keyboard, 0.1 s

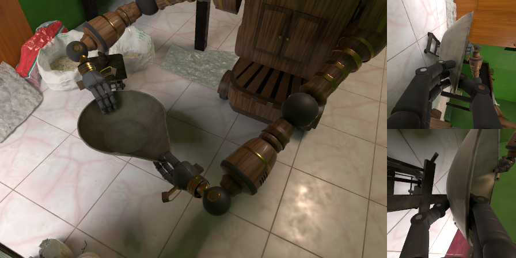R -289 765 718, 49 60 -63, 38 -80 -47, 0, tips 0 -10 143, 23 5 146, 0 4 146, -23 8 146. L -71 736 480, -68 22 70, -16 -98 16, 0, tips 0 6 144, 23 -2 144, 0 -10 146, -23 -6 146. Camera 967, 3 77 63, 100 -4 0

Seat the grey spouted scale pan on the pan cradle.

L> index 0 -2 1 middle 0 1 -1 ring 0 1 -1
